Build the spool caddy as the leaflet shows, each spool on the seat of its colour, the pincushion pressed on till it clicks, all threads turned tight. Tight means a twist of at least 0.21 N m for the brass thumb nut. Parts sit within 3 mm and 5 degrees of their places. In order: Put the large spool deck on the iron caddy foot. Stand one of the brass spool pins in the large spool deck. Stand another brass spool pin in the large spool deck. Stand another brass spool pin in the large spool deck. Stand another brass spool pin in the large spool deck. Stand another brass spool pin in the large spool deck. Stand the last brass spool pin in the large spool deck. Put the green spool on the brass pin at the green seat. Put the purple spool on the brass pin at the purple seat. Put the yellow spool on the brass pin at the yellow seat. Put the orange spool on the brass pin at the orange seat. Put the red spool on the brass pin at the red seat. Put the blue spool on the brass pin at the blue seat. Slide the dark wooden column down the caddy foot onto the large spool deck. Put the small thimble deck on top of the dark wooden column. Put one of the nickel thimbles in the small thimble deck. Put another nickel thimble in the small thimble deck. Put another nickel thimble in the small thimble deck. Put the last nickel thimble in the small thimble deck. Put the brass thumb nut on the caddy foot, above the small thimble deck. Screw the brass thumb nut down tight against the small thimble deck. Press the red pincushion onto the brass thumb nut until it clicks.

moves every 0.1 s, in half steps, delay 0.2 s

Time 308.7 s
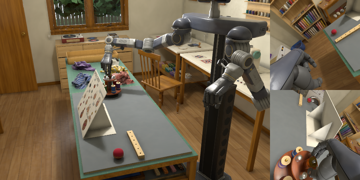C524 R449668710500600500481500402035t515522624i524571625m506572625r490540566l479539560e525621724 L586638506500600500593500536019t515477624i515430625m507457574r490460566l479461559e656644535

R503498501500504500500t500505500i500496500m500496500
R503500501500508500500
R504500500500516500500i500495500m500496500
R503498501500530500500t500499500i500495500m500496500
R503498501500556500500m500496500e554534526
R503500503500582500500t501501500i499500500m501500500
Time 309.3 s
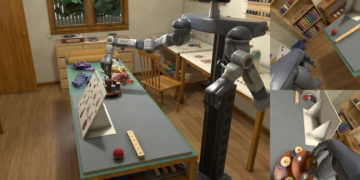C524 R449668710500600500468500405027t514525624i524566625m506567625r490540566l479539560e529624726 L585638506500600500593500536019t515477624i515430625m507457574r490460566l479461559e656644535

R505498502500592500500t501509498i499498499m500499499r500500499l500500499
R503498503501596502500t502515497i498494498m500496498r500500497l501500497
R503498501501596502500t502517495i499491497m500493497e549534506
R502498499498596501500t502515496r500500497
R502498499498596501500t502515496i499490498m500493498r500500497l501500497
